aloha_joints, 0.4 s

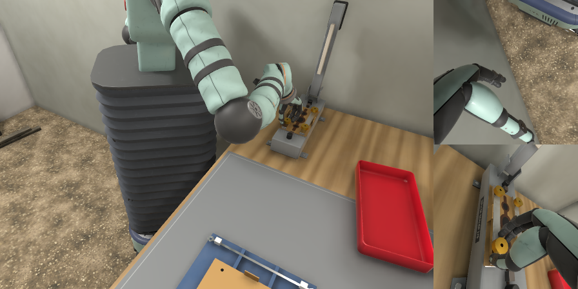R joints 20 55 -48 122 41 -70 66, 375 -190 838, -2 1 -100, 94 34 -2, 28, tips 13 19 104, 20 60 105, 6 60 105. L joints -29 10 0 51 0 -31 0, -103 383 500, -68 30 -67, -70 -1 71, 81, tips 13 10 103, 18 -89 104, 3 -89 105. Torso joints 310. Base. Camera -2 -906 1366, 15 75 -64, 98 -17 3
[-0.499, 0.174, -0.001, 0.892, 0.000, -0.534, 0.002, 1.00, 0.013, 0.010, 0.103, 0.018, -0.089, 0.104, 0.003, -0.089, 0.105, 0.341, 0.958, -0.838, 2.137, 0.715, -1.217, 1.152, 0.35, 0.013, 0.019, 0.104, 0.020, 0.060, 0.105, 0.006, 0.060, 0.105, 0.310, 0.000, 0.000, 0.000]

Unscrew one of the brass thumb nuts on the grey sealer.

[-0.498, 0.174, -0.001, 0.891, 0.000, -0.533, 0.003, 1.00, 0.013, 0.010, 0.103, 0.018, -0.089, 0.104, 0.003, -0.089, 0.105, 0.177, 0.469, -0.636, 2.104, 0.535, -2.071, 1.923, 0.35, 0.012, 0.019, 0.104, 0.020, 0.060, 0.105, 0.006, 0.060, 0.105, 0.310, 0.000, 0.000, 0.000]
